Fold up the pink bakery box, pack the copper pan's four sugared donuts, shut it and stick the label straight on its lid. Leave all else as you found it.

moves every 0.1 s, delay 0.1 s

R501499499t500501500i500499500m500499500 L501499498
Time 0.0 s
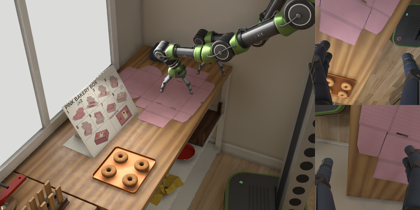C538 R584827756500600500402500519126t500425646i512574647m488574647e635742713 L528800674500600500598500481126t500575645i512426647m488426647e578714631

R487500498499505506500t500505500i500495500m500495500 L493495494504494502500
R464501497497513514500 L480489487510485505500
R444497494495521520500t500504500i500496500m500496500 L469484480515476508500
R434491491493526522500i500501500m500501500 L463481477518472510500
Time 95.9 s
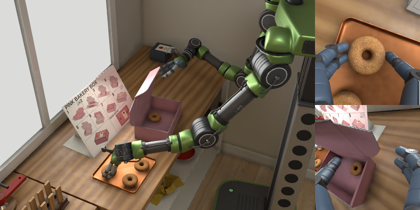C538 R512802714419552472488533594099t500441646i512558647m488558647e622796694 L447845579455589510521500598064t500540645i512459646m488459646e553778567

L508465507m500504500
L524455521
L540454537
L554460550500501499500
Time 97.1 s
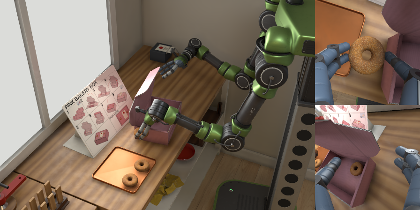C538 R512801714419552472488533594099t500441646i512558647m488558647e622796694 L486819620456589510525501597062t500539645i512461647m488460646e587795579

L527514580501502500500
L519518570
L513516555502502499500
L508510534
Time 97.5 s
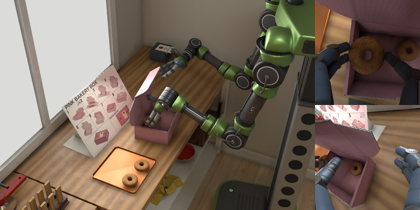C538 R512802714419552472488533594099t500441646i512558647m488558647e622796694 L497823646456589511527501596062t500539645i512461647m488461646e591796584

hold
L502501505501500500500t500497500i500502500m500503500
hold
hold
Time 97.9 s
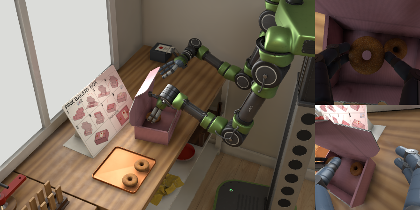C538 R512802714419552472488533594099t500441646i512558647m488558647e622796694 L499826654457589513528500596061t500539645i512461647m488461646e590795587

hold
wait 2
L500499498
hold
hold
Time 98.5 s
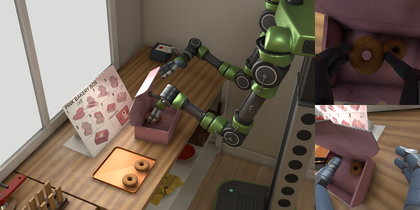C538 R512802714419552472488533594099t500441646i512558647m488558647e622796694 L499826654457589513528500596060t500538645i512462647m488461647e590795587

hold
L496512500
L492524502
L489534503
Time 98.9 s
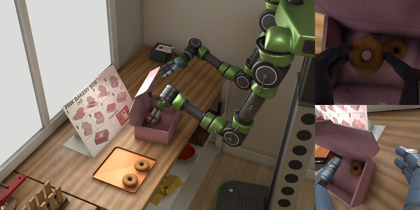C538 R512801714419552472488533594099t500441646i512558647m488558647e622796694 L498827654457589513528500596060t500538645i512462647m488461647e590795587

L489536503
L491534502
L493530501
L496525501
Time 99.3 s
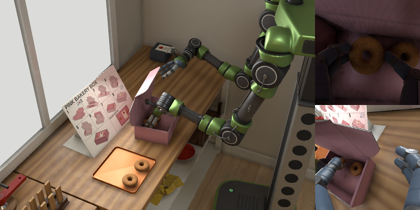C538 R512802714419552472488533594099t500441646i512558647m488558647e622796694 L494839656457589513528500596060t500538645i512462647m488461647e588795587

L498519500
L499512500
hold
Lt500499500m500501500
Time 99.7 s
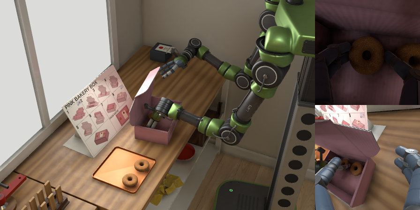C538 R512802714419552472488533594099t500441646i512558647m488558647e622796694 L493845656457589513528500596060t500538645i512462647m488461647e587795588

L501497499t500501500i500499500m500499500
L503485499t500502500i500497500m500497500
L507470497t500501500i500499500m500499500
L514453493t500502500i500498500m500499500
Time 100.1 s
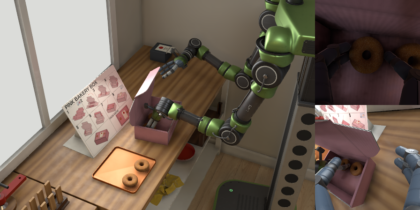C538 R512802714419552472488533594099t500441646i512558647m488558647e622796694 L493843656456589513528500596062t500539645i512460647m488460647e587795588

L522443486t500505500i500496500m500496500
L524441470499500499500t500508500i500493500m500494500
L521447452499499497500t500507500m500494500
L511462435498499494500
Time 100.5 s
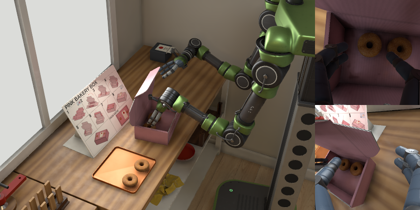C538 R512802714419551472488533594099t500441646i512558647m488558647e622796694 L500826650457589513528500596072t500545645i512456647m488456647e591796585

L502477425498499492500
L491494420498499490500
L483506419497499490500
L477517421497500490500
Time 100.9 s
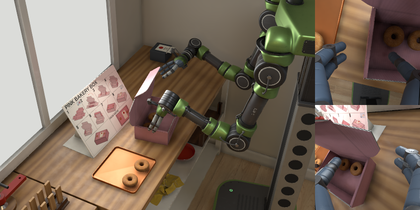C538 R512801714419552472488533594099t500441646i512558647m488558647e622796694 L500819627464593511527499596077t500548645i512454647m488453647e593797580

L473523423497501490500
L470528426497501490500
L468529431496501490500
L471526442496500491500
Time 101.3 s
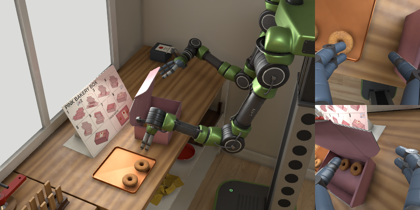C538 R512801714419552472488533594099t500441646i512558647m488558647e622796694 L490827602475597508528499596077t500548645i512454647m488453647e585795576

L476521455497500493500
L486513472
L493506486499500498500
hold
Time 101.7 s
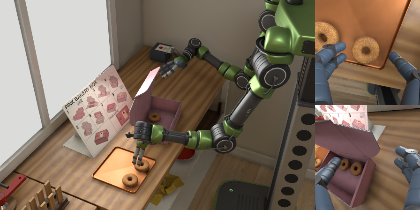C538 R512802714419552472488533594099t500441646i512558647m488558647e622796694 L483834588483598506528499596077t500548645i512454647m488453647e574791572

hold
hold
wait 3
L502499500
hold
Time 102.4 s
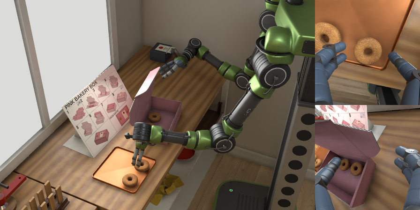C538 R512801714419552472488533594099t500441646i512558647m488558647e622796694 L483834588483598505528500596077t500548645i512454647m488453647e573791572

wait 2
L506514501
L511528502
L511534502
L506528501
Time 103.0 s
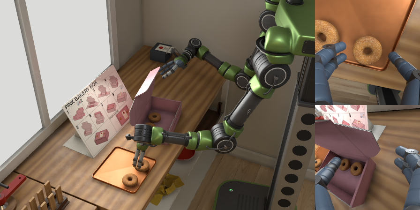C538 R512802714419552472488533594099t500441646i512558647m488558647e622796694 L484837588483598505528500596077t500548645i512454647m488453647e575791572

L502518500
L501509500t500496500i500504500m500504500
L501504500t500488500i500512500m500512500
Lt500488500m500512500
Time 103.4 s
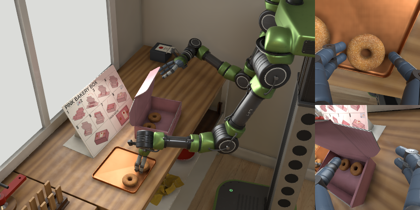C538 R512801714419552472488533594099t500441646i512558647m488558647e622796694 L485845588483598505528500596076t500547645i512454647m488454647e576792572

L501501500t500499500i500501500m500501500
Lt500499500i500500499m500500499
hold
Lt500496500i500503500m500503500
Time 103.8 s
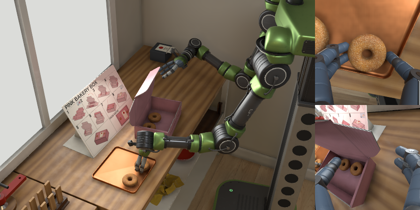C538 R512801714419552472488533594099t500441646i512558647m488558647e622796694 L486846588483598505528500596066t500542646i512459647m488459647e577792572

L500498500
L501495500
L502481502
L504465507
L511454524500500499500
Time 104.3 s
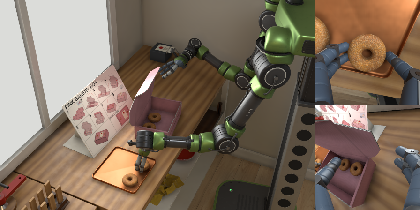C538 R512802714419552472488533594099t500441646i512558647m488558647e622796694 L486844588483598505528500596064t500541646i512460647m488460647e577792572

L519450543
L526454559501500498500
L530459569501499499500
L532468574
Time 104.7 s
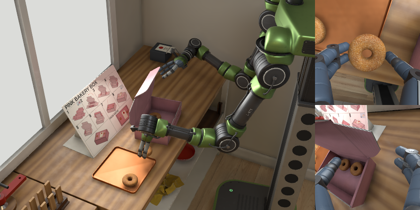C538 R512801714419552472488533594099t500441646i512558647m488558647e622796694 L490829600484599505528500596063t500540646i512460647m488460647e579793576

L532475577
L531485580500501500500
L531493581
L529499583
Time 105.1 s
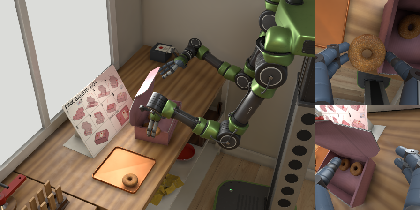C538 R512801714419552472488533594099t500441646i512558647m488558647e622796694 L500820624484599505527500596063t500540646i512461647m488460647e583794582

L527504583
L526510583501500501500
L524513580
L521513569
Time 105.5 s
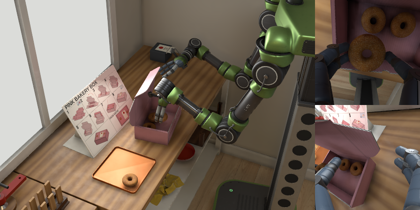C538 R512802714419552472488533594099t500441646i512558647m488558647e622796694 L509821651484599504528500596062t500540646i512461647m488460647e584793590

L516510554
L510506533
L505503516
hold
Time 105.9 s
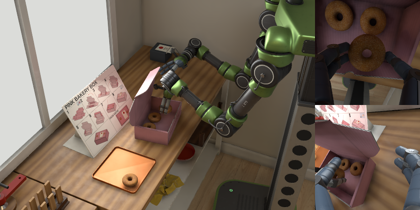C538 R512802714419552472488533594099t500441646i512558647m488558647e622796694 L515825671484599504528500596062t500540646i512461647m488460647e583791597

hold
hold
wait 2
L500499498t500497500i500503500m500503500
hold
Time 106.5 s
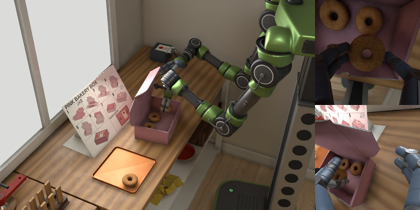C538 R512802714419552472488533594099t500441646i512558647m488558647e622796694 L515826673484599505528500596062t500540646i512461647m488460647e583791598

hold
hold
hold
L505517497
L508534496
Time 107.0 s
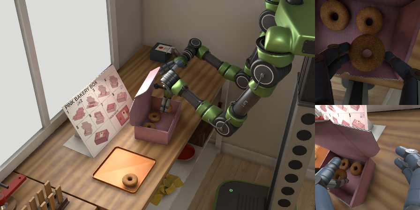C538 R512802714419552472488533594099t500441646i512558647m488558647e622796694 L515826672484599505528500596061t500539646i512462647m488461647e583791598

L510546496
L508545497500500501500
L506538497
L504529498
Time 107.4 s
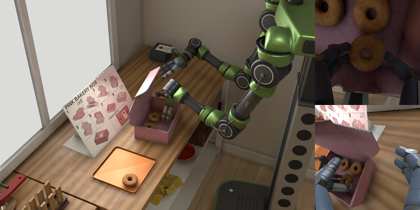C538 R512801714419552472488533594099t500441646i512558647m488558647e622796694 L518839672483599505528500596061t500539646i512462647m488461647e587793595

L503518498
L501508499
Lt500499500i500501500m500501500
L500497499t500501500i500499500m500499500
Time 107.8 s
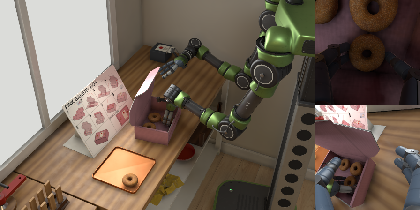C538 R512802714419552472488533594099t500441646i512558647m488558647e622796694 L518846671483598505528500596060t500539646i512462647m488461647e588793594

L499484500t500503500i500497500m500497500
L498468500t500501500i500499500m500499500
L498449497t500501500i500498500m500498500
L498437490t500507500i500493500m500493500
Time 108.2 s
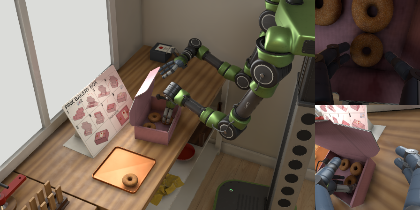C538 R512802714419552472488533594099t500441646i512558647m488558647e622796694 L518840671483598505528500596064t500541646i512460647m488460647e587793595

L493439471500498500500
L487450451500495500500m500495500
L480468434500492500500
L476482425500490500500
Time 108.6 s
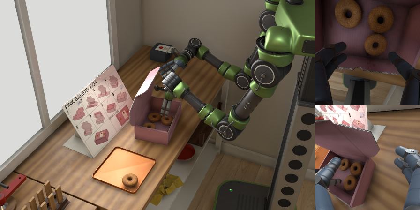C538 R512802714419551472488533594099t500441646i512558647m488558647e622796694 L515821662482598505525500597077t500547646i512454647m488454647e586793593

L474493421500489501500
L473499420500488501500
L471503420500487501500
L470506420499486501500
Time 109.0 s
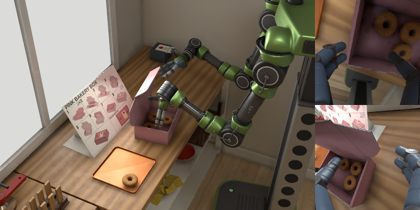C538 R512802714419552472488533594099t500441646i512558647m488558647e622796694 L506819637481598504513499599077t500548646i512454647m488454647e588795585

L469510421499485501500
L468513422499484500500
L467515424499484500500
L466515424500484499500
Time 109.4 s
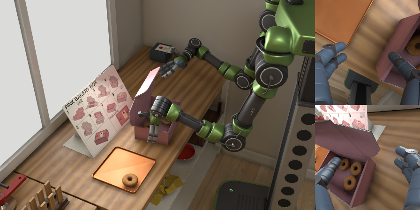C538 R512801714419552472488533594099t500441646i512558647m488558647e622796694 L495822611481598500496499600077t500548646i512454647m488454647e587795579

L465517425500483499500
L464517425500483499500
L465518426499482500500
L466518428499483500500
